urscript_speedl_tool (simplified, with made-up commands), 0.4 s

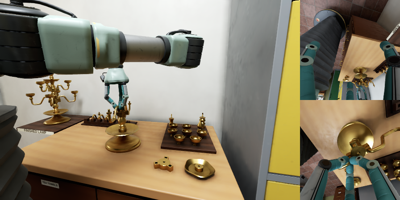R -128 123 562, 4 100 -4, 92 -2 38, 3, tips 0 -11 146, 7 4 145, -10 5 146. L -634 46 475, 31 95 0, -46 15 87, 142, tips 0 82 147, 71 -41 147, -71 -41 147. Base. Camera 1198, 0 18 98, 100 2 0

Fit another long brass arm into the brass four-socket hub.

right: speedl(in_tool([0.000, 0.000, 0.003, 0.00, 0.00, 0.00]), a=5)
right: rq_move(255)
right: set_thumb([0.000, 0.000, 0.000])
right: set_index([0.000, 0.000, 0.000])
right: set_middle([0.000, 0.000, 0.000])
left: speedl(in_tool([0.000, 0.000, 0.000, 0.00, 0.00, 0.00]), a=5)
left: rq_move(0)
left: set_thumb([0.000, 0.000, 0.000])
left: set_index([0.000, 0.000, 0.000])
left: set_middle([0.000, 0.000, 0.000])
set_base([0.000, 0.000, 0.000])
